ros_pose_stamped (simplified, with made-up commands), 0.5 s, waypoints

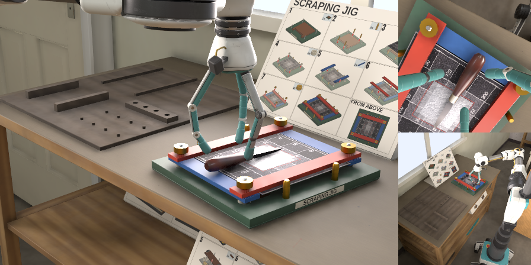R 396 -482 79, 1 -1 -100, 34 94 0, 73, tips 0 -43 200, 37 21 200, -38 22 200. Base. Camera -529 -984 508, 80 49 -36, 52 -85 0
pose: {position: {x: 0.3964, y: -0.4816, z: 0.0786}, orientation: {x: 0.172, y: 0.985, z: -0.002, w: 0.003}}
gripper: {position: 0.0733}
thumb: {thumb_x: 0.0000, thumb_y: -0.0430, thumb_z: 0.1996}
index: {index_x: 0.0369, index_y: 0.0214, index_z: 0.1998}
middle: {middle_x: -0.0379, middle_y: 0.0215, middle_z: 0.1996}
base: {forward: 0.0000, left: 0.0000, turn_left: 0.000}

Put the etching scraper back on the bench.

pose: {position: {x: 0.3963, y: -0.4833, z: 0.0534}, orientation: {x: 0.176, y: 0.984, z: 0.000, w: 0.001}}
gripper: {position: 0.0735}
thumb: {thumb_x: 0.0000, thumb_y: -0.0432, thumb_z: 0.1996}
index: {index_x: 0.0369, index_y: 0.0210, index_z: 0.1998}
middle: {middle_x: -0.0372, middle_y: 0.0221, middle_z: 0.1996}
base: {forward: -0.0001, left: 0.0001, turn_left: 0.000}
